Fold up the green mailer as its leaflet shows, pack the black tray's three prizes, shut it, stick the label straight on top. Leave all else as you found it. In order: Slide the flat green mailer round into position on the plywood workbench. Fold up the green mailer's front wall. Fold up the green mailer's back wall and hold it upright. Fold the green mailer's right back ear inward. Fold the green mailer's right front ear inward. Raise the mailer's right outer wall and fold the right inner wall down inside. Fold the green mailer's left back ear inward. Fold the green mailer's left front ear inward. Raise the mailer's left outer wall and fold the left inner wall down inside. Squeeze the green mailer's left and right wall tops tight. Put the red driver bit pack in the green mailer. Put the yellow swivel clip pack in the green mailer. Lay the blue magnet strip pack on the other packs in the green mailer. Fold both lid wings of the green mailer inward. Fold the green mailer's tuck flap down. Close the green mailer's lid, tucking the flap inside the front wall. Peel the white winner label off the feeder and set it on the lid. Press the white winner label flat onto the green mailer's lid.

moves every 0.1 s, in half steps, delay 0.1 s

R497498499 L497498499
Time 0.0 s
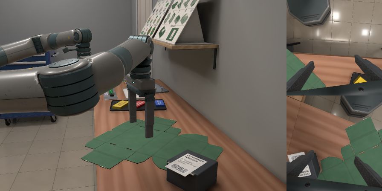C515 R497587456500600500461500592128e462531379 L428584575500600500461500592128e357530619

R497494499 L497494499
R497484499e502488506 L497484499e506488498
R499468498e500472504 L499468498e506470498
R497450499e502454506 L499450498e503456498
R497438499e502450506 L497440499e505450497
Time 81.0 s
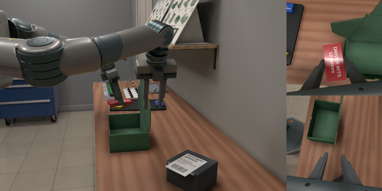C515 R508573473495594532599501515040e440522404 L473595553526596509531500405058e428542629

L528492319500530500500e612498359
L530502323499520498500e605478356
L532514329e590488354
L531530358
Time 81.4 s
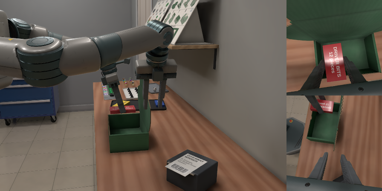C515 R508573473495594532599500515040e440522404 L478595524527596505515500401058e446544607

L525538390
L517530433
hold
hold
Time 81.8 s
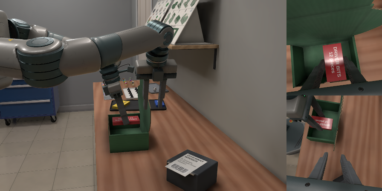C515 R508573473495594533599500515040e440522404 L482600507527596504514500401058e455545589

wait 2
L497498499
hold
L497498499
hold
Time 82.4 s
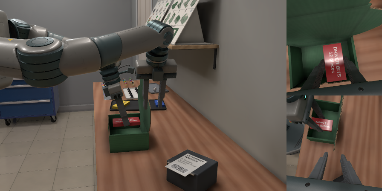C515 R508573473495594533599500515040e440522404 L482601507527596504514500401058e455546588

L498498501
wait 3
L502532499
L506564501
L506592501
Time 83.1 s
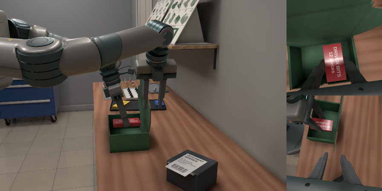C515 R508573473495594533599500515040e440522404 L483603507527596504514500401058e455546588

L506596501
L503582501500500500500
L500564500
L497540499
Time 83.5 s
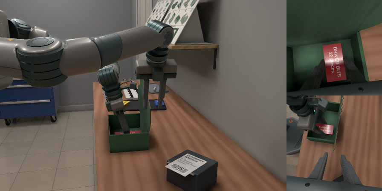C515 R508573473495594532599500515040e440522404 L484618507527596504514500401058e452554588

L497522499
hold
L497502499500500500514
hold
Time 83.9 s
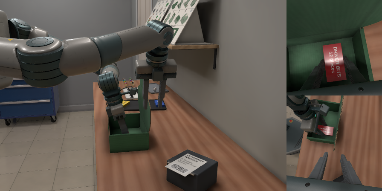C515 R508573473495594533599500515040e440522404 L484622507527596504514500401058e451556588

hold
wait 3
L489466497
L480432498e514468500
L467388507e518448510
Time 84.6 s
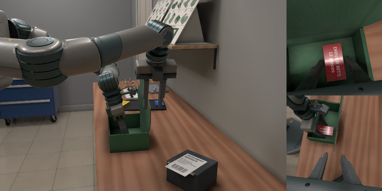C515 R508573473495594533599500515040e440522404 L484622507527596504514500401072e451556588

L458364524500498500500e517436523
L456372565500492500500e503426557
L458398609500482500500e484416595
L463438648501472502500e459430625
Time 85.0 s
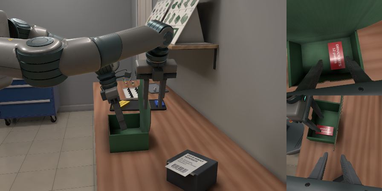C515 R508573473495594533599500515040e440522404 L478603510527596504516500401072e453547592

L467470670501462502500e435450638
L471490679501456502500e416468640
L475498681501454502500e404472636
L475500681501454502500e393470631
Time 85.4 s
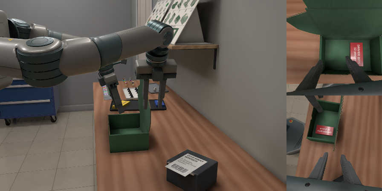C515 R508573473495594533599500515040e440522404 L473596535526596508533499406072e444538613

L475500681501454502500e386466624
L475504681503454501500e381462615
L478508679503454501500e379460605
L481516680502452499500e378460591
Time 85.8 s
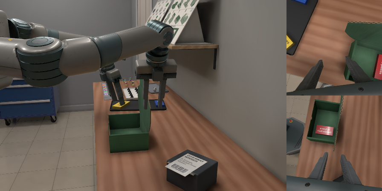C515 R508573473495594532599500515040e440522404 L470596564522596515555500417072e426532634

L486524677502452499500e382464579
L489534677502454499500
L492540675502454499500
L494544674500454500500
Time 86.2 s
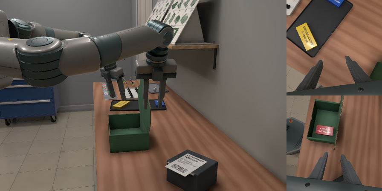C515 R508573473495594533599500515040e440522404 L468600593518596520575500434072e407526648

L493546670500456500500
L494540652502464499500
L495534626502474499500
L496520583
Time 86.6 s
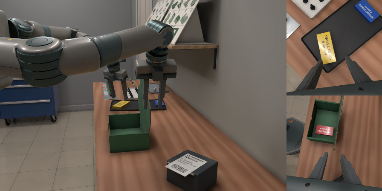C515 R508573473495594532599500515040e440522404 L467608620512596523589500454072e394521654

hold
hold
hold
hold
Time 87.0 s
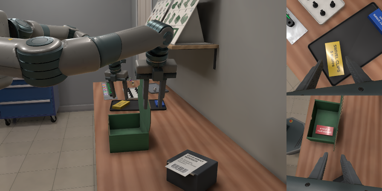C515 R508573473495594532599500515040e440522404 L467611630511596525591500459072e390519655

hold
L499520503
L502542506502500499500
L503558505
L503558505
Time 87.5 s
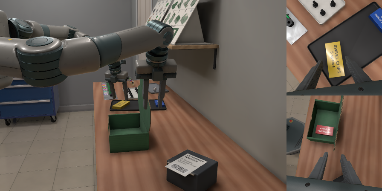C515 R508573473495594532599500515040e440522404 L467613631511596525591500460072e391520655

L501544502
L499526503
L497512499
hold
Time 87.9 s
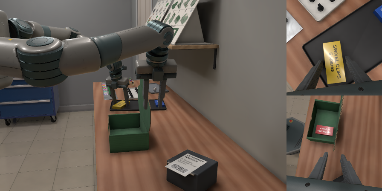C515 R508573473495594532599500515040e440522404 L468622632511596525591500460072e393522654

hold
hold
L499498498500500500481
hold
